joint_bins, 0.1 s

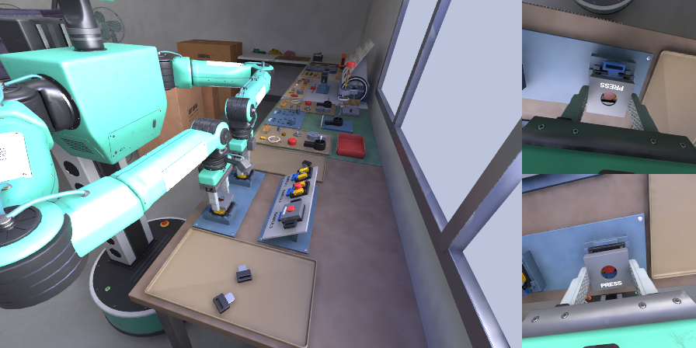R joints 82 36 -88 121 -99 89 84, 468 -95 72, 4 4 -100, 1 -100 -4, 59. L joints 86 33 -93 120 82 -90 -93, 467 95 71, 3 5 -100, -1 100 5, 59. Torso joints 564. Base. Camera 720 -558 521, -23 79 -57, 96 29 3

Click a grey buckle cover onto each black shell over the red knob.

128 128 128 128 127 128 128 115 128 128 128 128 128 128 128 114 128 128 128 128
